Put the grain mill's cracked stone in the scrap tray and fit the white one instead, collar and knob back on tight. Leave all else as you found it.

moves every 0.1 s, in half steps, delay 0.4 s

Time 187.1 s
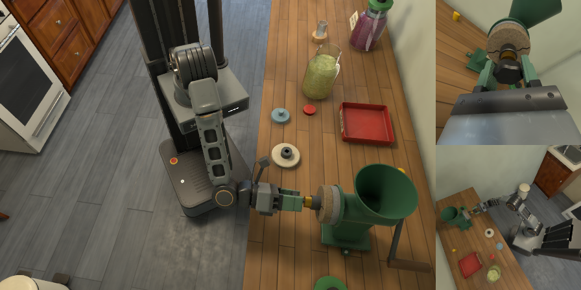C558 R545679315599500486492417445046e478623382

hold
hold
hold
R494500501
R488500503
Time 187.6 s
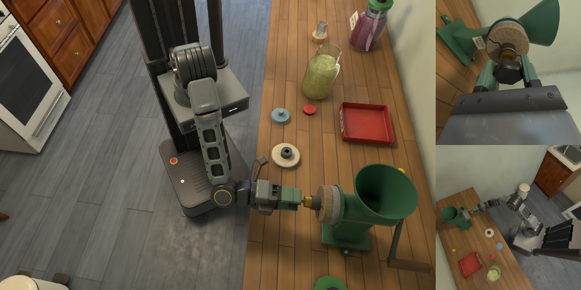C558 R544679315599498485499400500046e478623382

R479500504
R474502505500500503500
R474510511501500508500
R481520518502500517500
R489530524503500525500
R498540529504500531500
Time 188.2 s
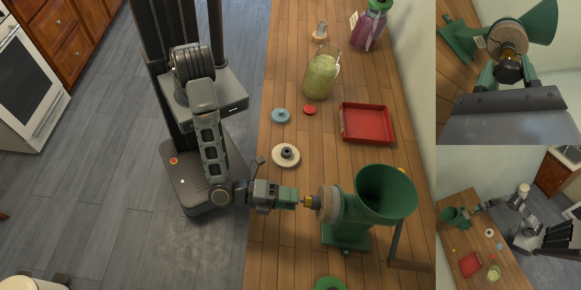C558 R542679316599498485498400500046e477622382

R504546531506498535500
R505548534506498538500
R503546532506500538500
R503544532506500538500
R503540530506500538500
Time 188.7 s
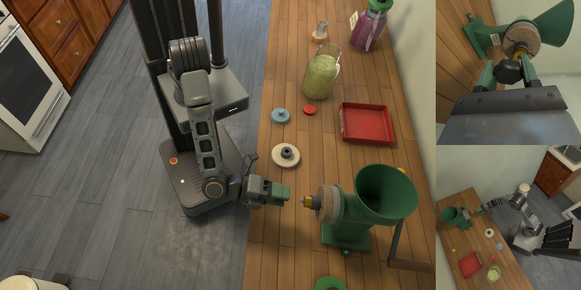C558 R537685321598516485516401498046e475617386

R504538528506498538500
R503534525505498539500
R503530522505500539500
R503524520505500536500
R501524518506500538500
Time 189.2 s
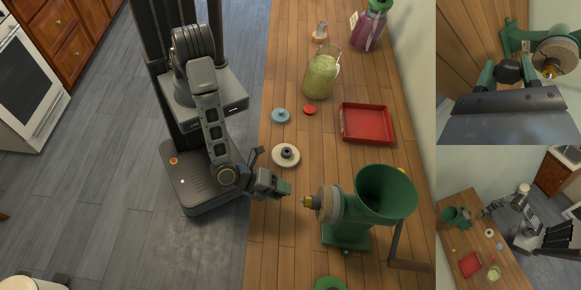C558 R538698329586549487548413493046e478613391

R502522517506500538500
R502518517505500536500
R501518518505500536500
R499518517506500538500
R498520516506500538500
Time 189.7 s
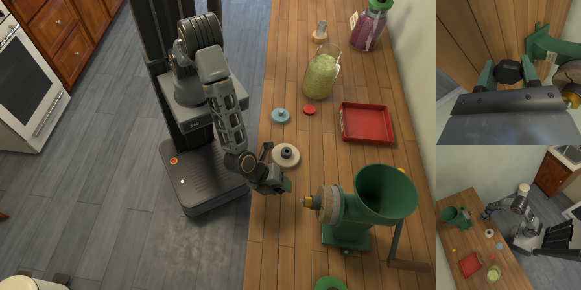C558 R539706335564576491575435489046e482610396

R499522514505500536500
R499524512505500536500
R496526509506502535500
R492528504504502531500
R493528502504500528500
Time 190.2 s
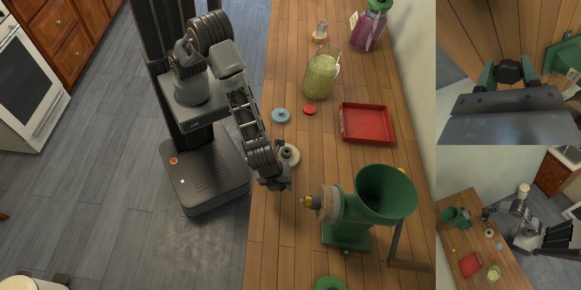C558 R539711339535594495593465486046e488611398

R497520500501500521500
R497514500500500513500
R497506500501500506500
hold
hold
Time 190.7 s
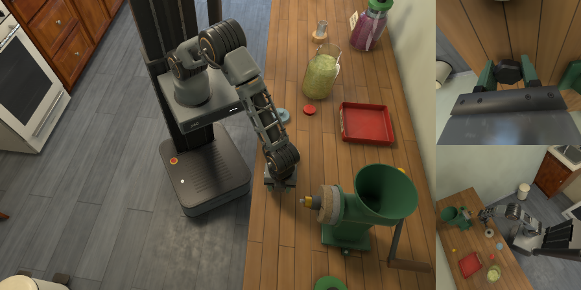C558 R538718341506600499599494485046e496617396

hold
R500502500
R500506500
R500508500
R500510500
